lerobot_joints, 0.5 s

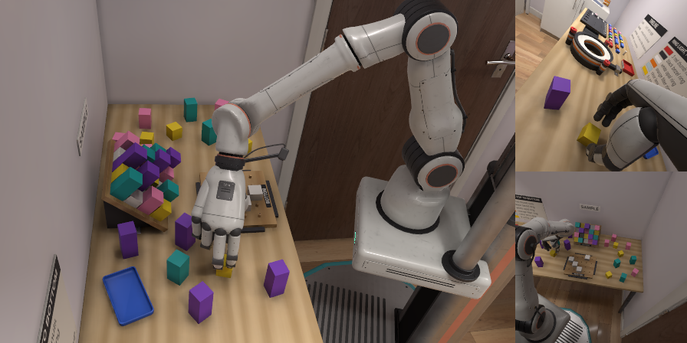R joints -17 18 113 32 62 -127, 487 279 73, -1 1 -100, -10 99 1, 46, tips 22 32 177, 34 100 178, 9 100 178, -14 57 94, -30 56 85. Torso joints 457. Base. Camera 381 932 892, 8 -75 -66, -97 -20 12
{"j1.pos": -17.3, "j2.pos": 18.2, "j3.pos": 112.6, "j4.pos": 32.5, "j5.pos": 61.7, "j6.pos": -127.1, "grip.pos": 34, "thumb_x.pos": 21.6, "thumb_y.pos": 32.4, "thumb_z.pos": 176.5, "index_x.pos": 33.8, "index_y.pos": 100.2, "index_z.pos": 178.2, "middle_x.pos": 9.1, "middle_y.pos": 99.9, "middle_z.pos": 177.9, "ring_x.pos": -13.6, "ring_y.pos": 57.0, "ring_z.pos": 93.9, "little_x.pos": -30.3, "little_y.pos": 55.6, "little_z.pos": 84.5, "t1.pos": 456.9, "forward.pos": 0.0, "left.pos": 0.0, "turn_left.pos": 0.0}

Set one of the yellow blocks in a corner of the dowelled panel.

{"j1.pos": -17.9, "j2.pos": 19.3, "j3.pos": 113.3, "j4.pos": 35.8, "j5.pos": 59.7, "j6.pos": -128.3, "grip.pos": 34, "thumb_x.pos": 21.4, "thumb_y.pos": 32.1, "thumb_z.pos": 176.5, "index_x.pos": 33.7, "index_y.pos": 100.3, "index_z.pos": 178.3, "middle_x.pos": 9.1, "middle_y.pos": 99.1, "middle_z.pos": 177.8, "ring_x.pos": -13.7, "ring_y.pos": 57.0, "ring_z.pos": 94.1, "little_x.pos": -29.9, "little_y.pos": 55.6, "little_z.pos": 84.0, "t1.pos": 456.8, "forward.pos": -0.1, "left.pos": -0.1, "turn_left.pos": 0.0}
